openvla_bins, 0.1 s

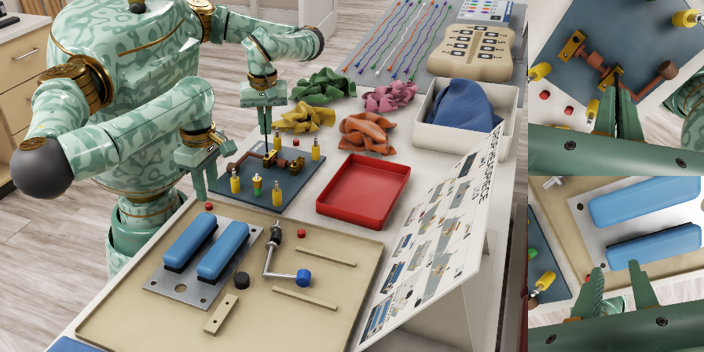R -118 29 1032, 6 82 57, -49 53 -70, 30. L 4 -118 1236, 5 81 58, -100 4 3, 4. Base. Camera 737, -6 -82 -57

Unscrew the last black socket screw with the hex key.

128 128 128 128 128 128 70 130 128 127 131 158 148 0 128 128 128
